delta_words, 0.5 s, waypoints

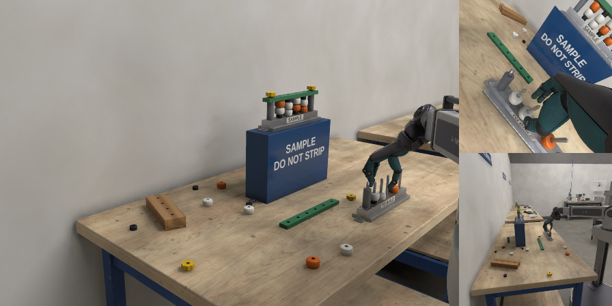R 447 444 1248, 0 100 0, -87 0 49, 40, tips 15 20 122, 21 75 124, 4 75 122, -12 76 119, -27 77 107. Base. Camera 526, 0 27 96, 100 0 0

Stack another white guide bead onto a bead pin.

R left 44 up 75 near 15 cw 11 open 4t500498500i500502500m500502501r500502500l500502500 B500500500
